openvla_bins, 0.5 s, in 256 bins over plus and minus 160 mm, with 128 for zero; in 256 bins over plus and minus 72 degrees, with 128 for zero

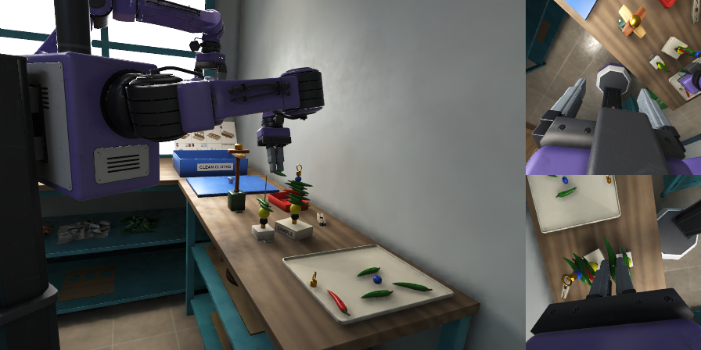R 42 -21 973, 8 99 -13, -92 3 -38, 14. L -181 -285 1082, -6 97 23, 81 18 -56, 94. Base. Camera 426, 6 -97 -23

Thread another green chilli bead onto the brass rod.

127 127 130 128 128 128 25 128 128 128 128 128 128 255 128 128 128
